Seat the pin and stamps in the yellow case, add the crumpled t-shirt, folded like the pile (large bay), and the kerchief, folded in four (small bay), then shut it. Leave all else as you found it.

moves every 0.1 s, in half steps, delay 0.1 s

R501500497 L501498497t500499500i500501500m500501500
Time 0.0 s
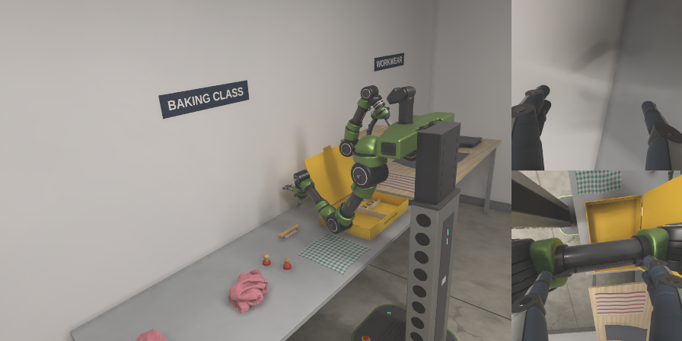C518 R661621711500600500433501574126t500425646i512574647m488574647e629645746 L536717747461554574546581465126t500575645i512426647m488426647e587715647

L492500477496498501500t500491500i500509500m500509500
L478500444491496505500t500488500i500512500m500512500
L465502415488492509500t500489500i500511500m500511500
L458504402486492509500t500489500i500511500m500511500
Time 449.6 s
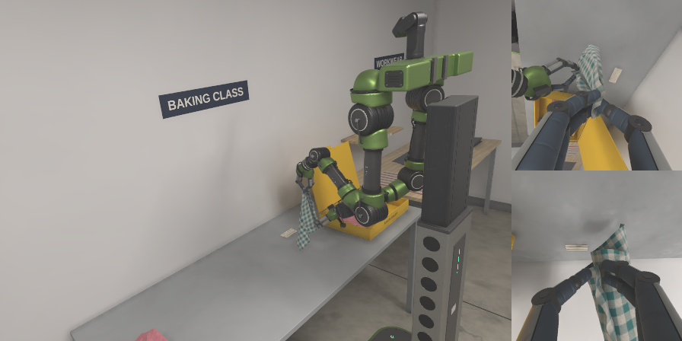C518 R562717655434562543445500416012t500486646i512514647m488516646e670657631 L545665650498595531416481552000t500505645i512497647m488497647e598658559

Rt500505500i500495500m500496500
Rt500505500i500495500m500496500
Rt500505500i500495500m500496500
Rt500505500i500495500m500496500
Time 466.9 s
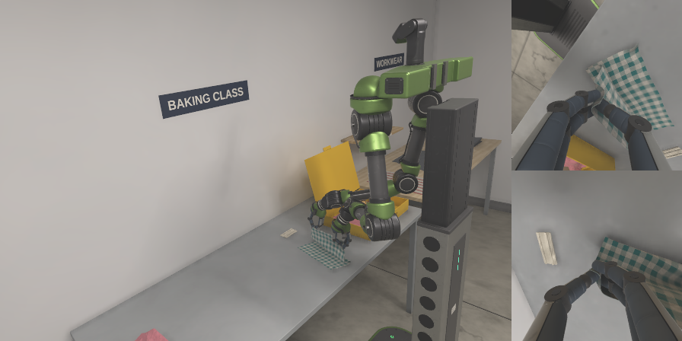C518 R560732676477596518570529435000t500497645i512502647m488506647e667662636 L587732626511598517402508516000t500505645i512497647m488498647e598658529

R548494527 L549494523
R546504526 L549504523
R545506524 L548508521
R546506526 L548508521
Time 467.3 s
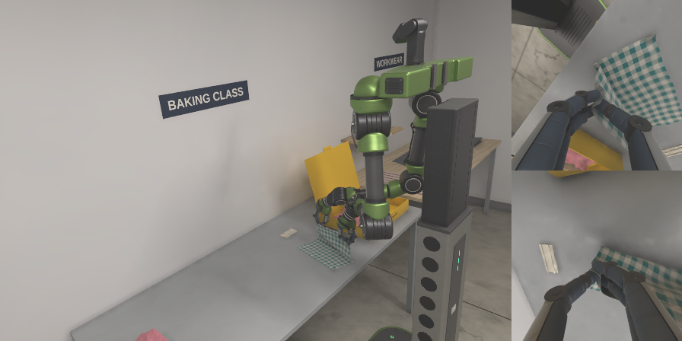C518 R568732680477596518570529435000t500497645i512502647m488506647e673663635 L595732630511598517402508516000t500505645i512497647m488498647e594660534

R540506524 L543508519
R516506509 L517506505
R487504492 L488506490
R463504479 L464506477
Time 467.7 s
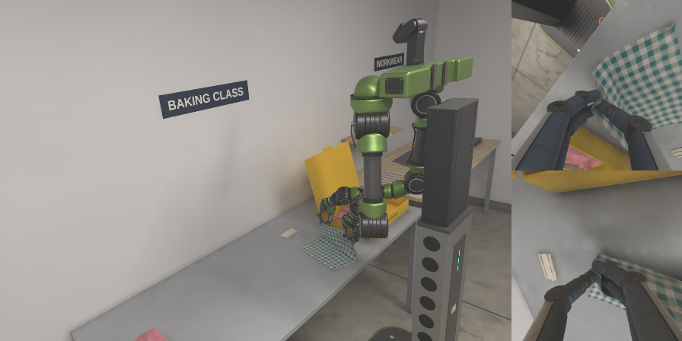C518 R572734682477596518570529435000t500497645i512502647m488506647e676663634 L599733632511598517402508516000t500505645i512497647m488498647e594660536

R454504474 L456506471
R454508474 L456510471
R455510476 L457514471
R458514477 L458516473
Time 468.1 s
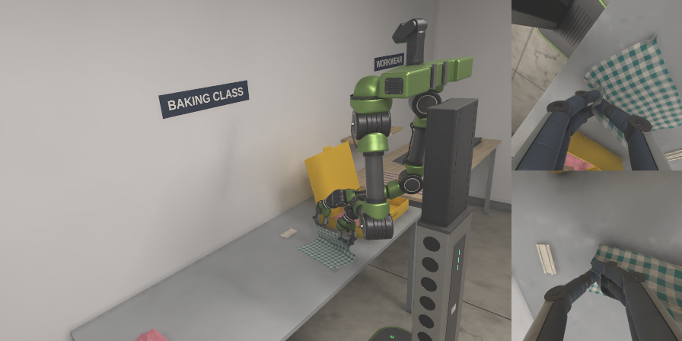C518 R565735678477596518570529435000t500497645i512502647m488506647e671663635 L592735628511598517402509516000t500505645i512497647m488498647e596659533

R458514477 L461518474
R463518479 L466520476
R470520483 L472522480
R476522485 L475524484
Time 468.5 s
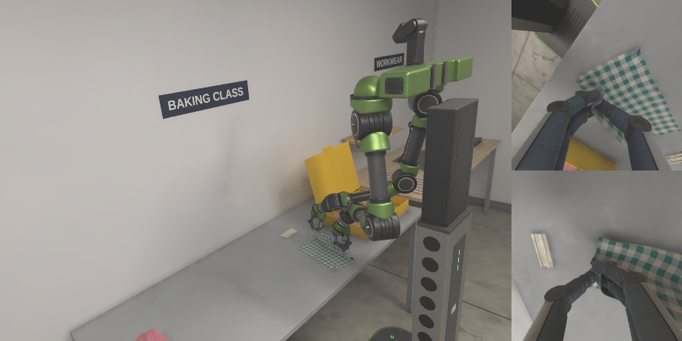C518 R557739674477596518570529435000t500497645i512502647m488506647e662661636 L584738624511598517402509516000t500505645i512497647m488498647e600658529

R478522487 L477524485
R478522487 L479524484
R479524489 L479526484
R480528490 L482528485
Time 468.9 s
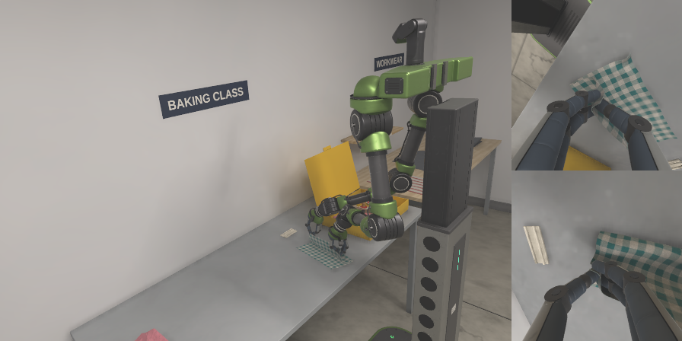C518 R553743672477596518570529435000t500497645i512502647m488506647e656660637 L580743622511598517402509516000t500505645i512497647m488498647e602658529

R481530490 L482532485
R482532492 L484534486
R484532491 L485534488
R490522495 L491524493
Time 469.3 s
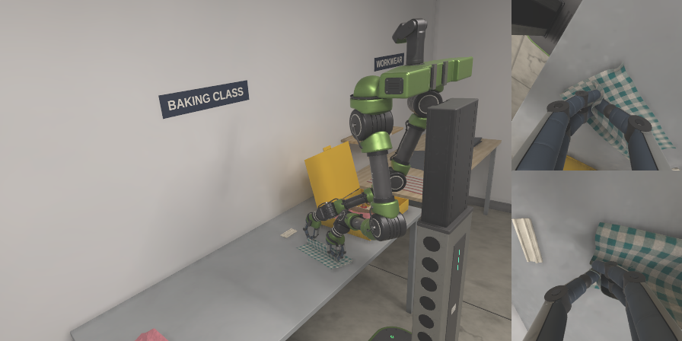C518 R549748670477596518570529435000t500497645i512502647m488506647e649658637 L576748620511598517402509516000t500505645i512497647m488498647e604658530

R495510498 L496512495
hold
hold
hold
R497502499 L498504494
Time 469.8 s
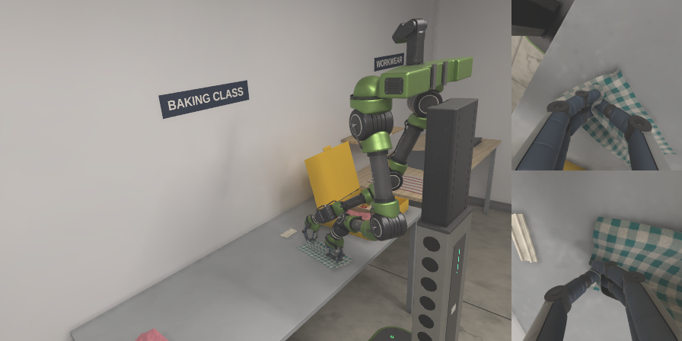C518 R548750669477596518570529435000t500497645i512502647m488506647e647657637 L576750619511598517402508516000t500505645i512497647m488498647e605659530

R490506495 L490508491
R485510493 L485510488
R484510491 L485510488
L490508491
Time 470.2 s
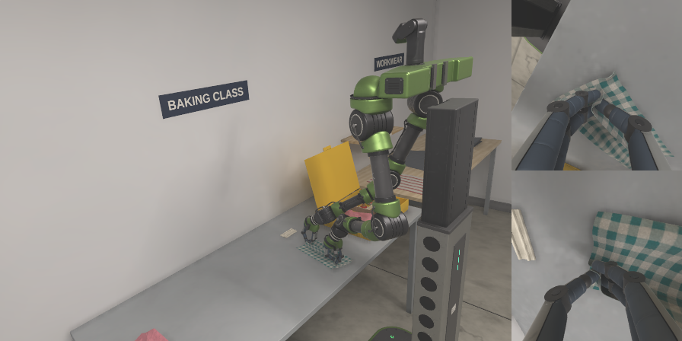C518 R547751668477596518570529435000t500497645i512502647m488506647e644656637 L574751618511598517402508516000t500505645i512497647m488498647e606659531

R495502498
hold
hold
R503498501
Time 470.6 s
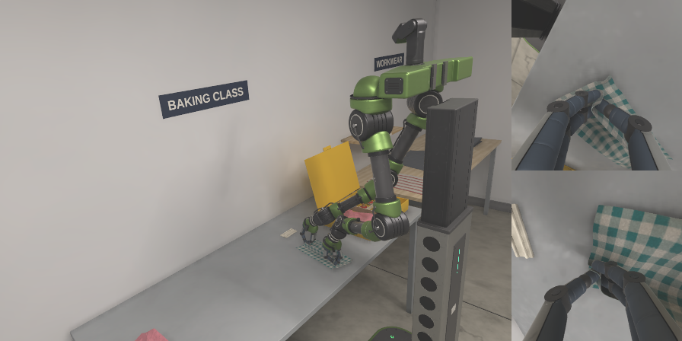C518 R545752668477596518570529435000t500497645i512502647m488506647e641654637 L572752618511598517402508516000t500505645i512497647m488498647e607659531

Ri500482490m500480490 Lt500478487i500519490m500519490
Rt500513491i500491494m500489493 L501500497t500488492i500510494m500509494
R500498500t500492498i500510499m500506498 Lt500507499i500492499m500490499
Rt500481500i500518500m500515499 L501500496t500518501i500485500m500483500
R499498498t500480501i500516500m500519500 L499498496t500522502i500478501m500483500
R496498495t500481502i500517501 L494496496i500482501m500482501
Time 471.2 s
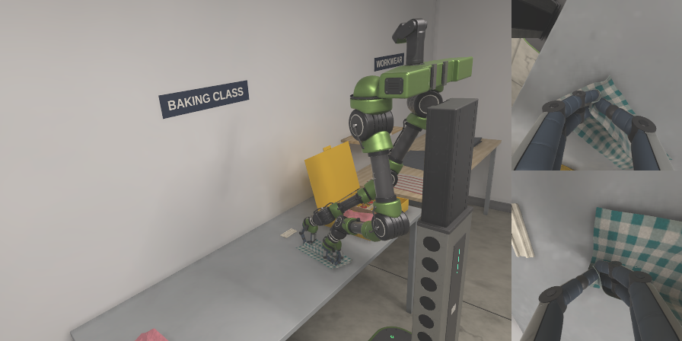C518 R545752668477596518570529435010t500486644i512513646m488514646e640654637 L572752617511598517402509516010t500515645i512488646m488488646e607658531

R489496493t500491501i500510501m500508501 L487494494t500508500i500490500m500489500
R484494491m500502500 L484494491t500502500m500494500
R483494489i500502500 L481494490
R483494489 L483494489
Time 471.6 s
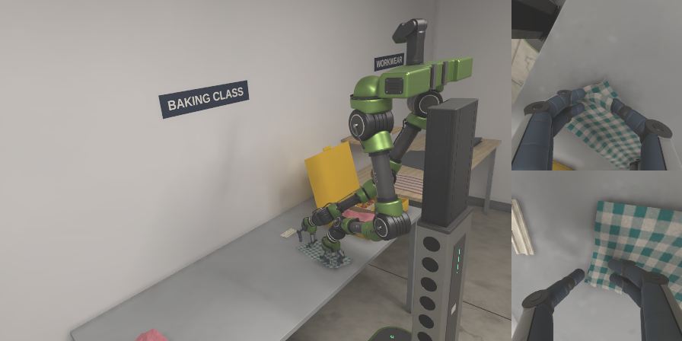C518 R543752667477596518570529435034t500474646i512525647m488525647e638653637 L570751616511598517402509516035t500527645i512475647m488475646e609658531

R485492488 L483492489
R484482491 L486484490
R488472491 L488472491
R489464493 L491464493
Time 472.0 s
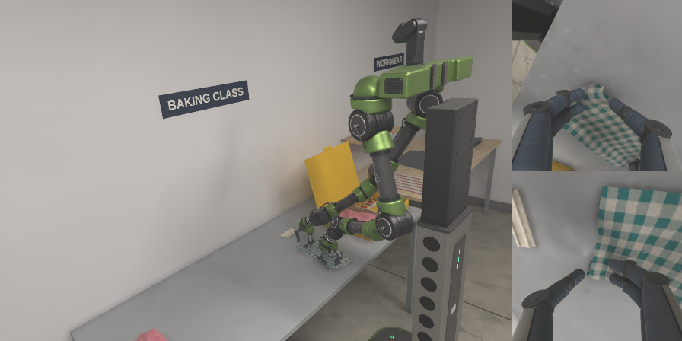C518 R539750665477596518570529435034t500474646i512525647m488525646e635651637 L567750614511598517402509516035t500527645i512475647m488475646e612658531

R494460494 L492460495
R499452498 L499454498
R507446502 L507448502
R515444505 L515444505
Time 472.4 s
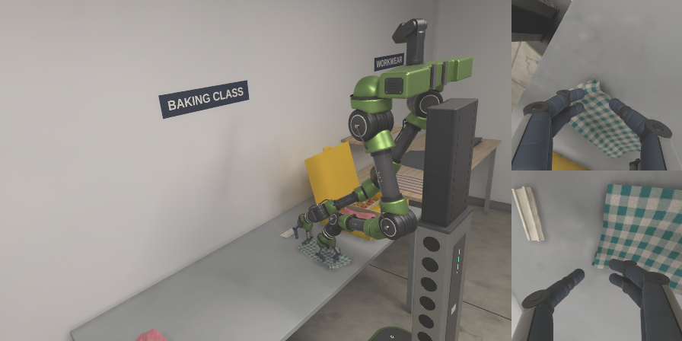C518 R538742664477596518570529435034t500474646i512525647m488525646e640654636 L565742613511598517402509516035t500527645i512475646m488475646e614657528

R517446507 L517446507
R515460505 L513462506
L508480504
hold
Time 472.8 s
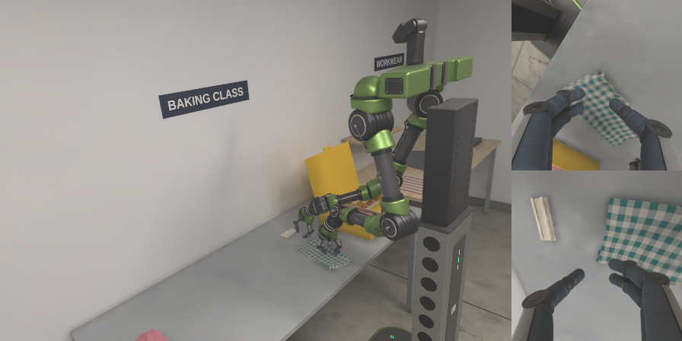C518 R540735665477596518570529435034t500474646i512525647m488525646e646657636 L567735614511598517402508516035t500527645i512475647m488475646e613656526

hold
hold
hold
hold
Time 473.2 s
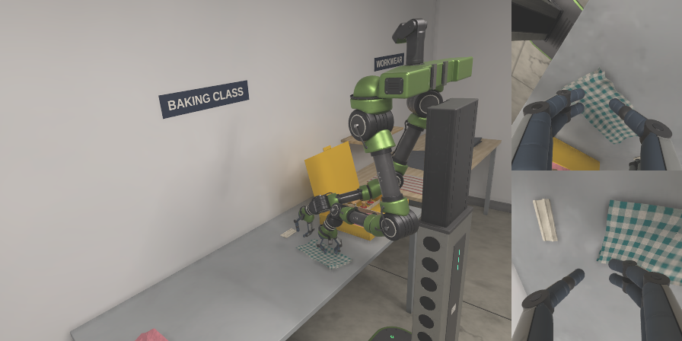C518 R540734665477596518570529435034t500474646i512525647m488525646e647657636 L567734615511598517402509516035t500527645i512475646m488475646e613656526

L504498499
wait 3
R526502497493504498500t500498500i500502500m500502500 L498500507501506502500t500502500i500498500m500498500
R554504491487510498500 L492502513501514502500
R574506488482514498500 L489504517503520501500
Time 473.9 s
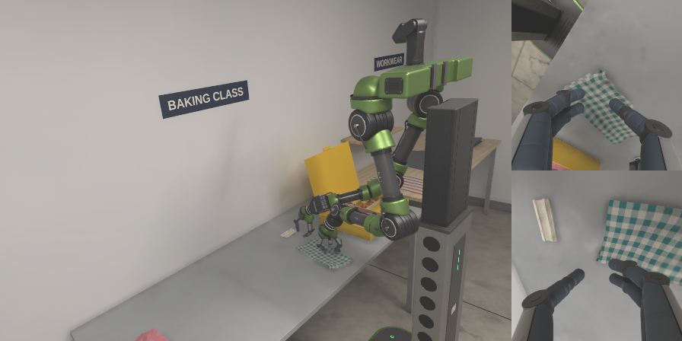C518 R542734665478596516570528434036t500473646i512526647m488526646e650658636 L567734615511598517402508518036t500527646i512474647m488474646e613656527

R580506486482514498500 L488504519503522501500
R581506488482514496500 L488504519501520504500
R580506486482514496500 L488504519501520504500
R578506487482514498500 L487504517501520504500
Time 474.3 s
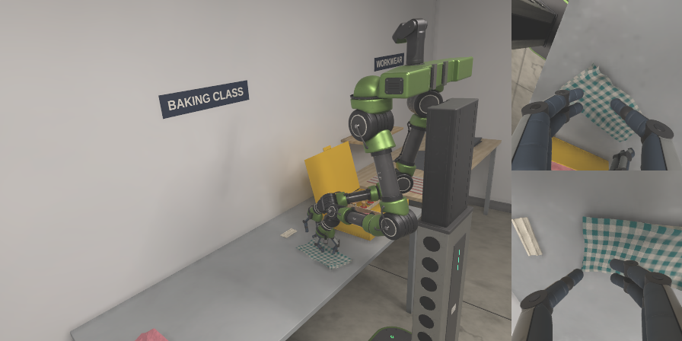C518 R554735663480598509565520426038t500472646i512527647m488527646e659661635 L565735618512598516405507529039t500528646i512473647m488473646e613657530

R576508485482514498500 L486504520501522504500
R560512483484512497500 L483510530501524504500
R541516479488510496500 L479516542502528506500
R525520476492508495500 L477520549500530506500
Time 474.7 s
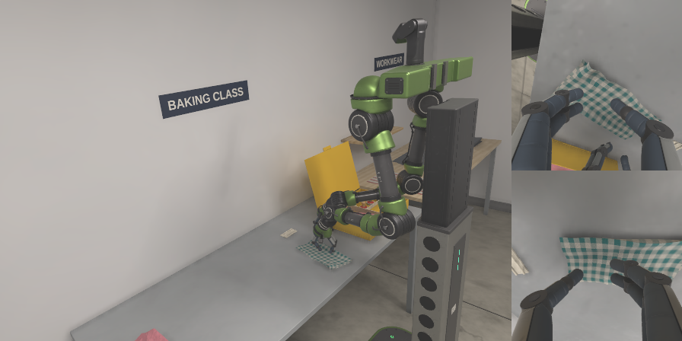C518 R567737660481598500558511419038t500472646i512527647m488527646e670663634 L562736622512598515409505541039t500528646i512473647m488473646e613659533

R520522474494508494500 L476522551500532506500
R520522474494506494500 L474522552500532506500
R522522473494506494500 L474524552500532506500
R523522475494506494500 L476522551500532506500
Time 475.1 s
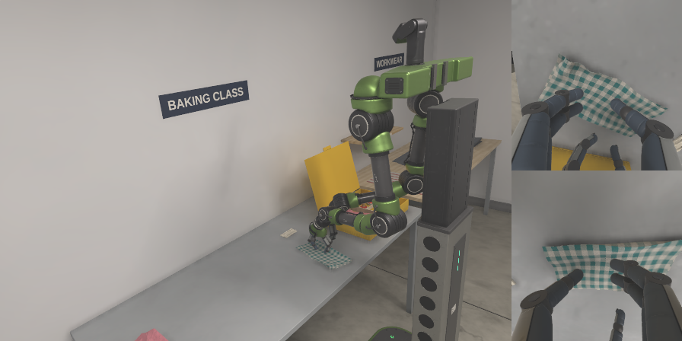C518 R571741655485599496554505416038t500472646i512527647m488527646e672663633 L557741632511599512420502560039t500528646i512473647m488473646e607662544

R521520475494508496500 L479520548500530506500
R515514484495506498500 L486514533499522504500
hold
L499502504
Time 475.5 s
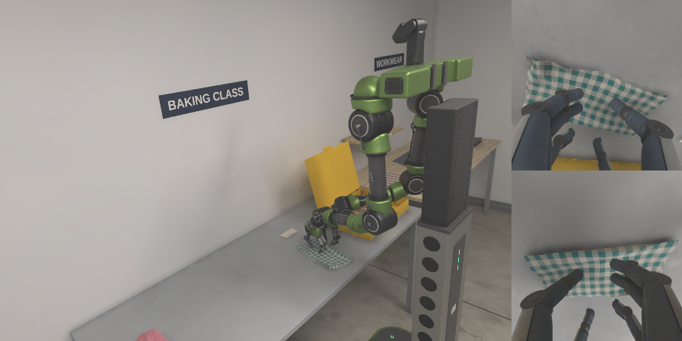C518 R574744652487599493551501414038t500472646i512527647m488527646e672663633 L554744639510599510430500571039t500528646i512473647m488473646e604663550

L500498500
hold
R501502497 L502500499
R499516498 L499514498
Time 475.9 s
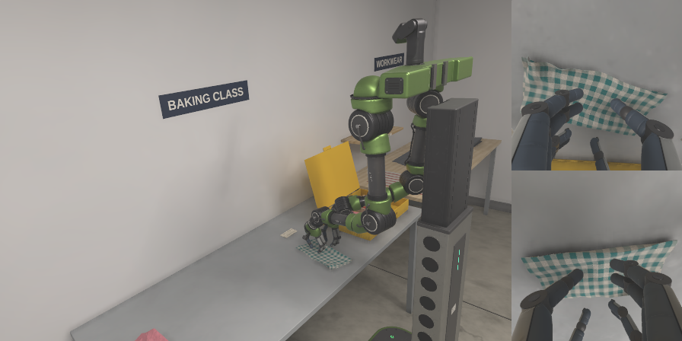C518 R575745651487599493551500414038t500472646i512527647m488527646e672663633 L553744640510599510431500573039t500528646i512473647m488473646e603663551

R497532497 L497530499
R495542498 L495542498
R495544498 L495544498
R497534497 L497534497
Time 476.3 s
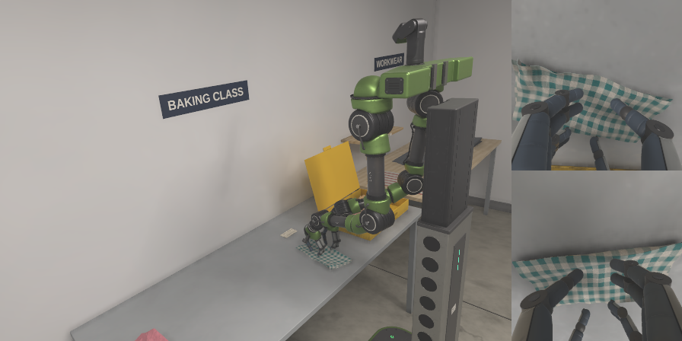C518 R574751651487599493551500414038t500472646i512527647m488527646e669663633 L553751639510599510431500573039t500528646i512473647m488473646e602663553

R499524498 L499524498
R502518499 L502516499
R502514499 L504514499
hold
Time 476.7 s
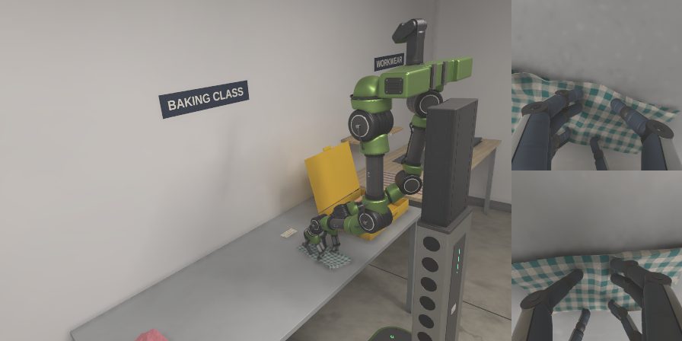C518 R573755651487599492551500414038t500472646i512527647m488527646e667662634 L552754639510599510431500572039t500528646i512473646m488473646e601663555

hold
hold
hold
Rt500505500i500497501m500496500 Lt500496500i500503501m500504500
Ri500496501 L501502497t500495500i500504501m500505500
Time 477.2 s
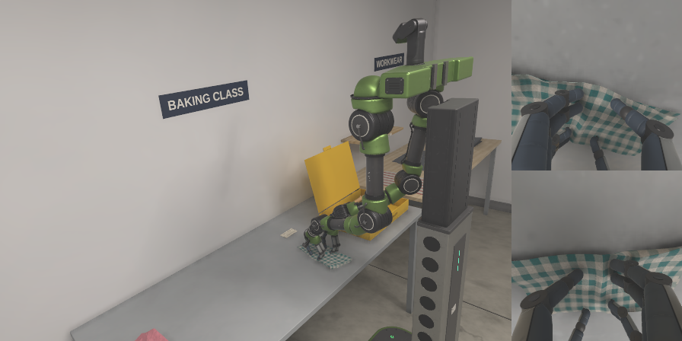C518 R573755651487599492551500414037t500473646i512526646m488526646e666662634 L552755639510599510431500572037t500528646i512473646m488474646e601663555

Rt500505500m500495500 Lt500495500
Rt500505500i500495500m500495500 Lt500495500i500505500m500505500
Rt500505500i500495500 Lt500495500i500505500m500505500
Rt500505500i500495500m500495500 Lt500495500
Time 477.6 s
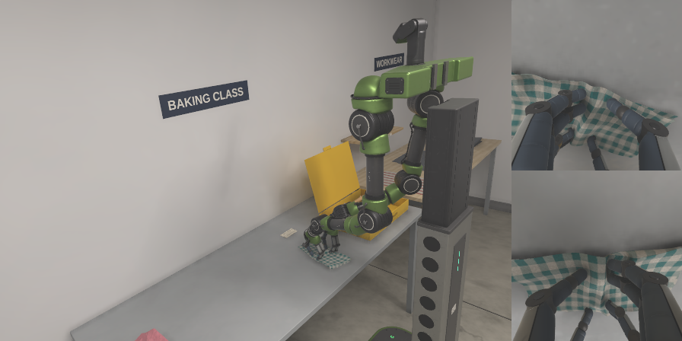C518 R573755651487599492551500414026t500479646i512523646m488521646e666662634 L552755639510599510431500572027t500522646i512478646m488479646e601663555

Rt500505500i500495500m500495500 Lt500495500i500504500m500505500
Rt500505500i500496500 Lt500495500i500504500m500505500
Rt500505500i500496500m500495500 Lt500495500m500505500
Rt500506500i500496501m500495500 Lt500495500i500503501m500505500
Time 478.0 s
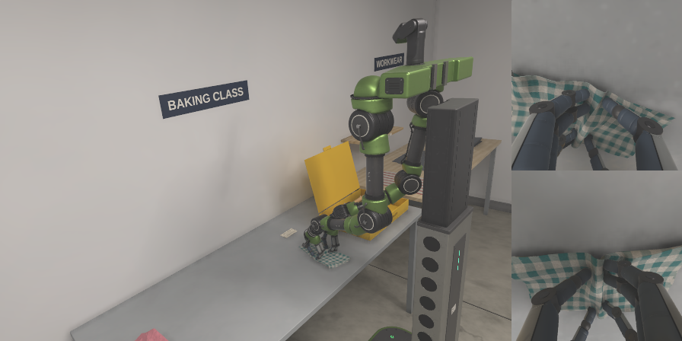C518 R573755651487599492551500414014t500485646i512517646m488515646e666662634 L552755639510599510431500572015t500515646i512482646m488485646e601663555

Rt500506500m500495500 Lt500495500i500503501m500505500
Rt500506500i500496501m500495500 Lt500495500i500504501m500505500
Rt500506500i500495500m500495500 Lt500495500i500504500m500505500
Rt500506500i500495500m500494500 Lt500495500i500505500m500505500
